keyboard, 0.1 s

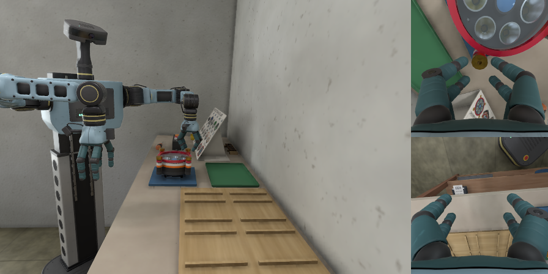R -307 260 634, 1 100 -1, -1 1 100, 87, tips 19 -52 131, 19 52 131, -19 52 131, -19 -52 131. L -62 299 1056, 0 100 0, -96 0 26, 35, tips 18 25 131, 19 -26 131, -19 -25 131, -19 25 131. Base. Camera 422, 1 23 97, 100 -5 0

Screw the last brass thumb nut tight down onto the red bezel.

L> a4 s1 q12 x1
